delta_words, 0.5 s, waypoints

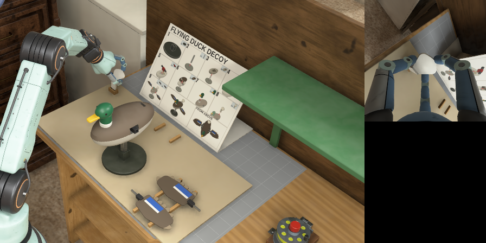R -175 1183 1587, 44 80 41, 89 -30 -35, 40, tips 0 -28 147, 24 14 146, -24 13 146. Base. Camera 1268, 4 66 75, 100 -6 0

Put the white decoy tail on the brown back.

R right 79 up 140 near 119 tipnear 2 tipleft 7 close 15t500513495i486492494m516490493 B500500500
